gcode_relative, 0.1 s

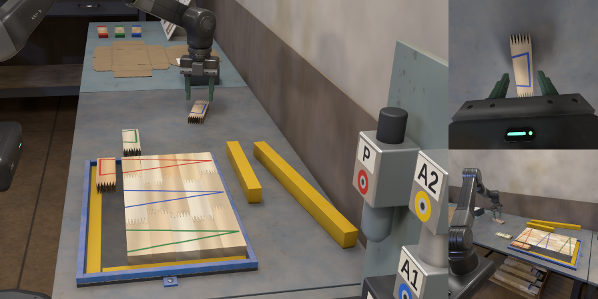R 673 242 58, 0 0 -100, 96 -28 0, 57. Base. Camera 447 -1388 619, 17 90 -41, 98 -17 2

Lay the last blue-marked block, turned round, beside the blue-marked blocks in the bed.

G4 P0
